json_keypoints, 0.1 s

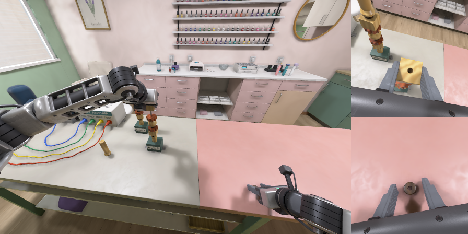R 380 -295 18, 61 11 -79, 18 -98 0, 46. L 547 168 280, 72 -1 -70, -1 -100 1, 37. Base. Head 6 36. Camera 122 8 525, 81 9 -58, 11 -99 0
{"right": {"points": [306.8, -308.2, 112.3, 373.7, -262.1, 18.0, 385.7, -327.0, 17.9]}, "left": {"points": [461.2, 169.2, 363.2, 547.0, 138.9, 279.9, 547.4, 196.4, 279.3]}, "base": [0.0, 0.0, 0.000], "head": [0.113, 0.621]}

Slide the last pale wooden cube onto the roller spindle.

{"right": {"points": [310.1, -307.3, 111.6, 376.5, -261.3, 16.9, 388.5, -326.2, 16.8]}, "left": {"points": [465.8, 170.7, 361.0, 551.0, 145.4, 277.0, 551.3, 192.9, 276.4]}}
